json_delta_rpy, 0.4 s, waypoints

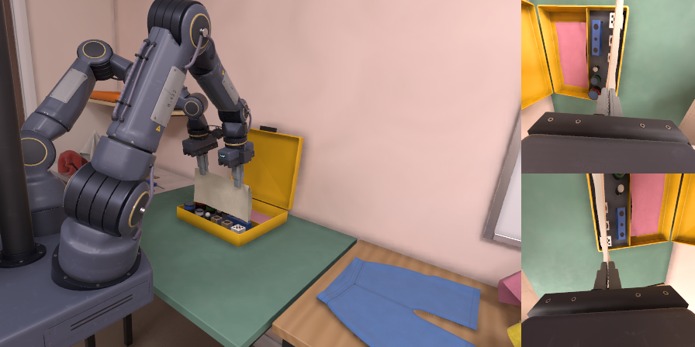R 498 -137 216, 19 0 -98, 98 -1 19, 2. L 501 23 217, 21 1 -98, -98 2 -21, 2. Base. Camera -195 -719 502, 78 56 -27, 60 -79 8

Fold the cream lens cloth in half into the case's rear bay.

{"right": {"position": {"x": 55.8, "y": 42.8, "z": -1.4}, "rotation": {"roll": 0.0, "pitch": -0.6, "yaw": 0.1}, "grip": 0.03}, "left": {"position": {"x": 54.8, "y": 44.0, "z": -1.1}, "rotation": {"roll": 0.0, "pitch": -0.5, "yaw": 0.3}, "grip": 0.03}, "base": {"forward": -0.2, "left": -0.3, "turn_left": 0.0}}
